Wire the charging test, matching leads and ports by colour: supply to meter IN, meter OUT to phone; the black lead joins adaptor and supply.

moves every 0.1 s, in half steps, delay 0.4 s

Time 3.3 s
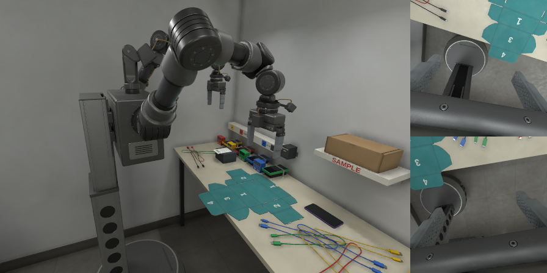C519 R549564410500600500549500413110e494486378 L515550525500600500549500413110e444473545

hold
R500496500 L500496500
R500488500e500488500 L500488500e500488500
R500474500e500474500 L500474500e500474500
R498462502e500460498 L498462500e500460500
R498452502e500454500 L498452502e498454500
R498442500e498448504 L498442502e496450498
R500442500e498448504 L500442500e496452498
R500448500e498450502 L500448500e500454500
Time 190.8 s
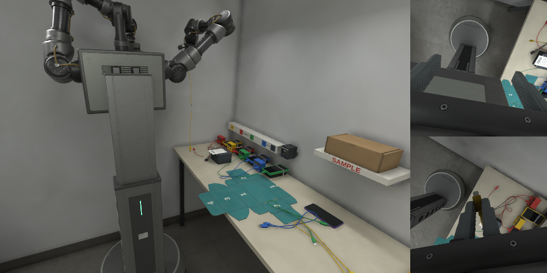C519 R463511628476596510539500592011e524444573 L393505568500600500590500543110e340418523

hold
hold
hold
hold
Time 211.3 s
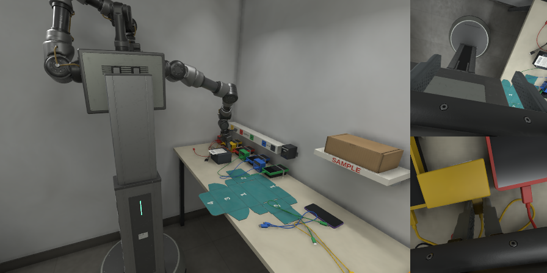C519 R550654635526596513542501409015e539540586 L393505568500600500590500543110e340418523

R477460489500492500500
R462444482500478500500
R458440477500454500497
R466444480498430500500
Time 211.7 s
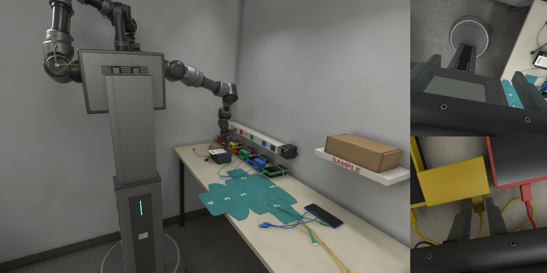C519 R550654634526596513542501409024e539539586 L393505568500600500590500543110e340418523

R480458480498412500500
R486468478500402500500
R487480470500398500500
R484490462500400500500
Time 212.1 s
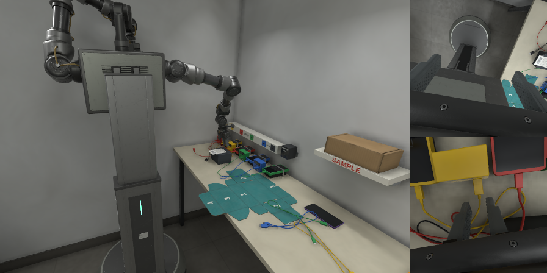C519 R544644632524596517555501417024e543526588 L393505568500600500590500543110e340418523

R483498454500398500500
R481498452502400500500
R481500450502398500500
R483500450500400500500
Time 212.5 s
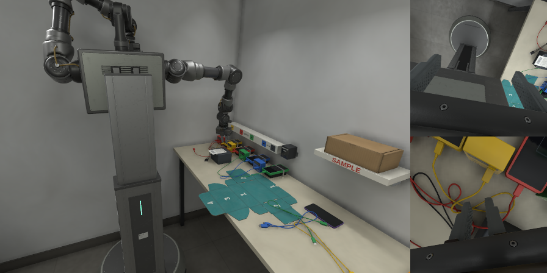C519 R540637627511596527594500465021e542510593 L393505568500600500590500543110e340418523

R484500448500398500500
R484500448500398500500
R484500444500398500500
R486500444500398500500
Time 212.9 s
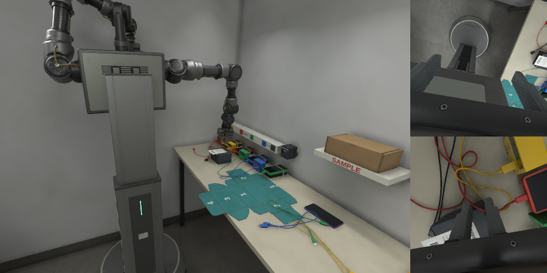C519 R537637617491595528595499532021e542507593 L393505568500600500590500543110e340418523

R488500444500398500500
R488500444500400500500
R488500444498400500500
R490500443498398500500
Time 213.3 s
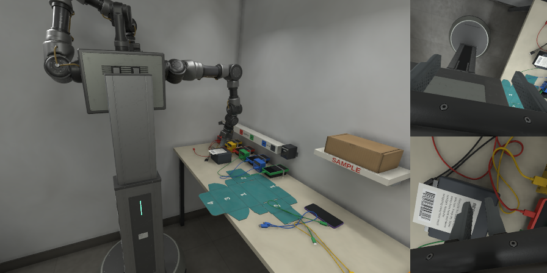C519 R534637607475595516553499585021e542508593 L393505568500600500590500543110e340418523

R492498443498398500500
R492498443500400500500
R494500445500400500500
R494500445498398500500
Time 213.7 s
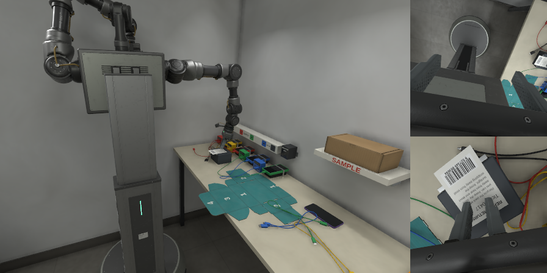C519 R532637596470595497487500599021e541507594 L393505568500600500590500543110e340418523

R496500447498398500500
R498498449498402500500e507510493
R499498458498416500500e507510489
R497498470498438500500e507510489
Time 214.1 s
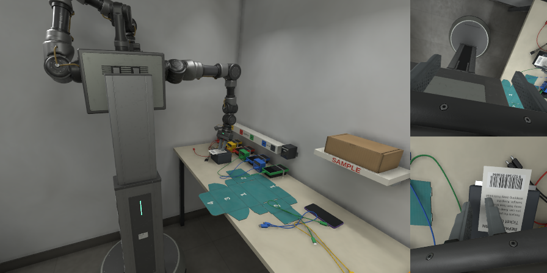C519 R530637585479596479427500569021e540507596 L393505568500600500590500543110e340418523

R500500482500462500500
hold
R500500498
hold
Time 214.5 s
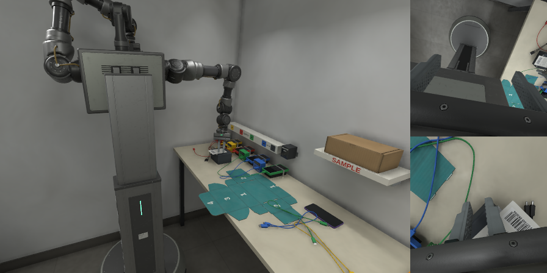C519 R530637575497595470401500511021e541508595 L393505568500600500590500543110e340418523

hold
B499500500
B495500500
B489500500
B484500500
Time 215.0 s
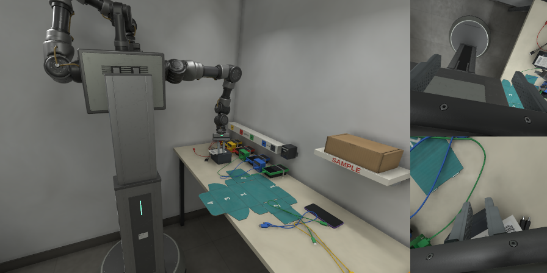C519 R530637573502595470400500494021e541509594 L393505568500600500590500543110e340418523

B478500500
B473500499
B467500499
B462500499
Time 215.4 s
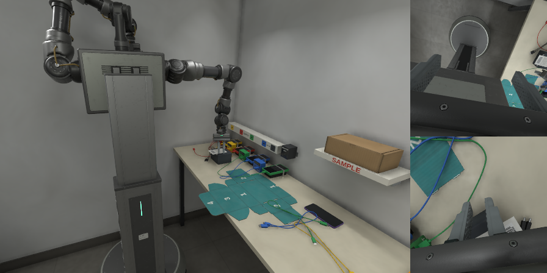C519 R531637572502595469400500494021e542509592 L393505567500600500590500543110e341418522

B457500499
B452500499
B448500499
B444500499
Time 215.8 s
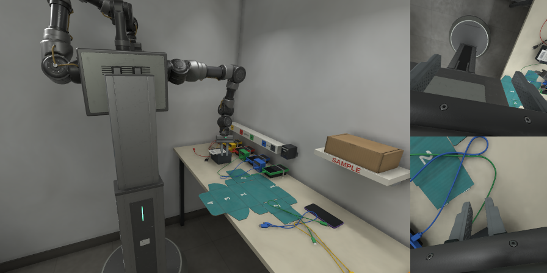C519 R536637561502595469400500494021e547509582 L398505556500600500590500543110e346418512

B441500499
B437500499
B435500499
B431500499
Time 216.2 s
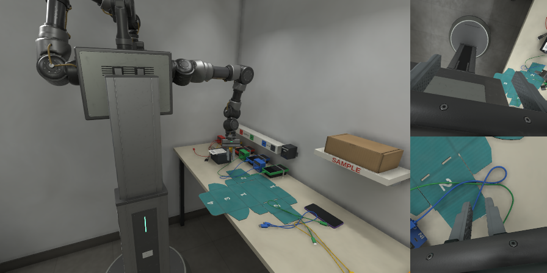C519 R544637543502595469400500494021e556509564 L407505539500600500590500543110e354418494

B428500499
B427500499
B425500499
B424500499
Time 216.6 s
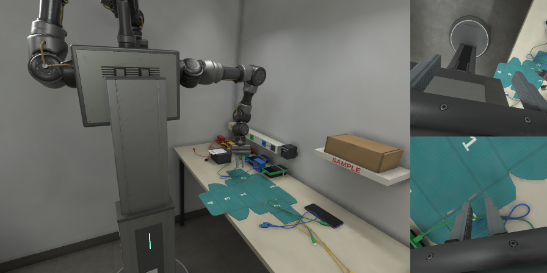C519 R556637519502595469400500495021e567509540 L418505515500600500590500543110e366418471

B423500499
B424500499
B424500499
B425500499
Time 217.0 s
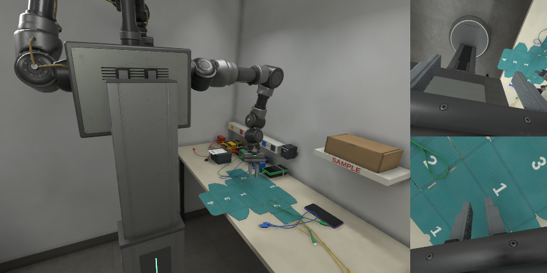C519 R569637491502595470400500495021e580509512 L432505487500600500591500542110e379418443

B425500498
B427500498
B428500499
B431500499
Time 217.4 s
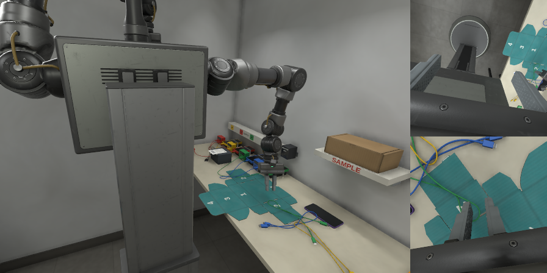C519 R581637465502595470400500495021e594509482 L444505461500600500591500542110e393418414

B433500499
B437500499
B441500499
B444500499
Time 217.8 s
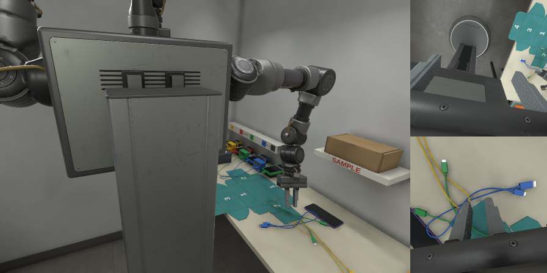C519 R596637432502595470400500496021e608509454 L459505429500600500591500542110e406418386

B449500499
B453500499
B457500499
B462500500
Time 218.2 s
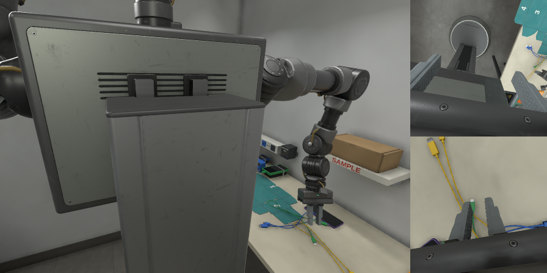C519 R608637407501595470400500496021e619509428 L471505404500600500591500542110e417418361

B468500500
B473500500
B478500500
B483500500
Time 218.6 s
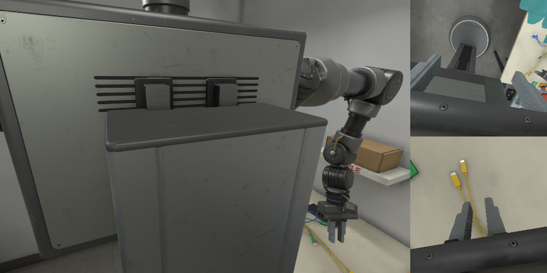C519 R616637388501595470400500496021e628509410 L479505386500600500591500541110e426418343

B490500500
B495500500
hold
hold
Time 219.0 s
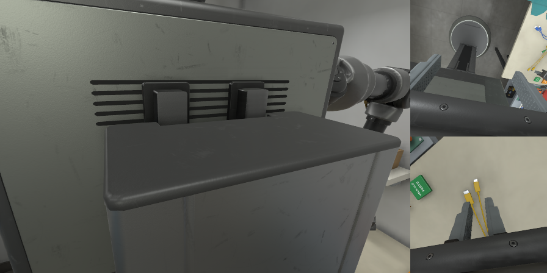C519 R621637377501595470400500496021e633509399 L484505375500600500591500541110e431418332

hold
hold
hold
hold
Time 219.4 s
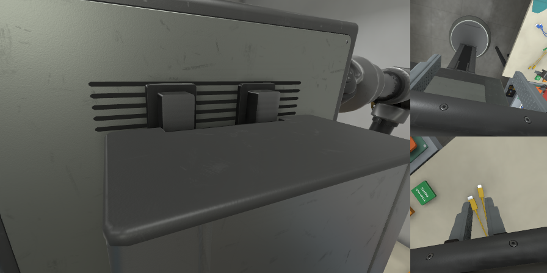C519 R623637375501595470400500496021e634509396 L486505372500600500591500541110e432418329

hold
hold
R500508498
R501520492
